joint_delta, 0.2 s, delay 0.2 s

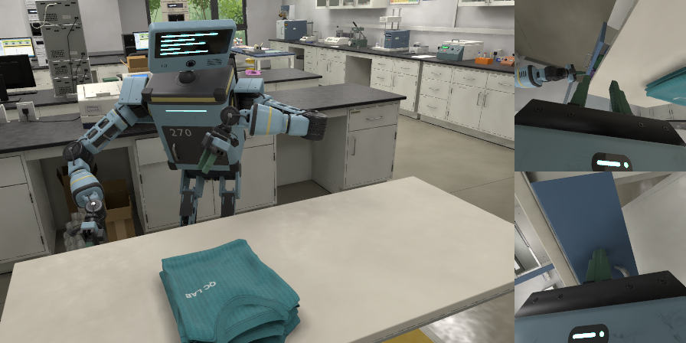R joints 70 45 -80 85 -21 -26 2, 633 -244 720, 86 24 -46, -44 -12 -89, 0. L joints 104 58 -72 138 75 -70 31, 421 135 992, 36 -44 -82, 77 64 -1, 36. Torso joints 409. Base. Camera 1724 554 1516, -91 -16 -37, -16 99 -3

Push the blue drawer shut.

R491458530445461520516502 L500499500500500500500500 B500500500
